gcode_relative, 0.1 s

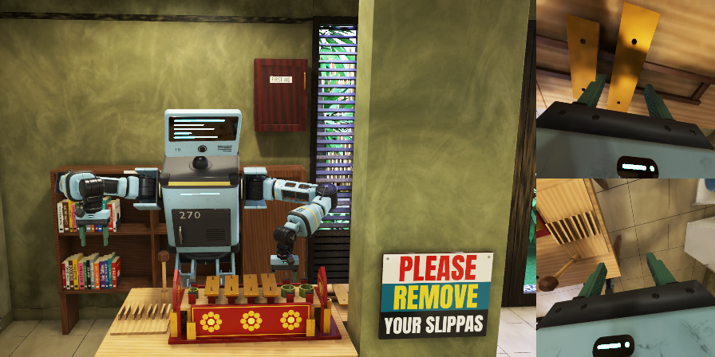R 480 -368 1013, 0 0 -100, 0 -100 0, 70. L 404 350 798, 0 0 -100, -5 -100 0, 68. Base. Camera 2189 156 1538, -98 7 -17, 7 100 1

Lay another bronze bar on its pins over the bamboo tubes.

T2 G91 G1 X0.2 Y0.0 Z-9.5
